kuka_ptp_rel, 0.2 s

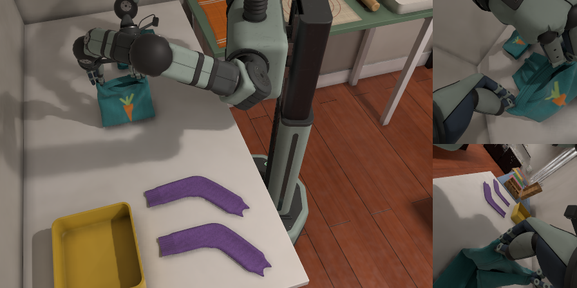R joints 129 23 57 108 16 -35 -86, 397 32 181, -2 7 -100, -23 97 7, 0, tips 13 31 104, 19 42 105, 4 41 105, -10 38 102. L joints 134 25 44 97 21 -30 -70, 518 65 181, -2 5 -100, -38 92 6, 0, tips 13 -33 104, 18 -42 105, 4 -42 105, -11 -38 102. Torso joints 671. Base. Camera 128 1001 1001, 2 -64 -76, -100 -3 0

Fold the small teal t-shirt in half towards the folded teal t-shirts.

R: PTP_REL {A1 -0.52, A2 2.29, A3 -2.48, A4 0.40, A5 -0.58, A6 -0.58, A7 -3.20}
L: PTP_REL {A1 -2.31, A2 -3.20, A3 0.79, A4 -2.30, A5 -0.56, A6 1.03, A7 1.25}
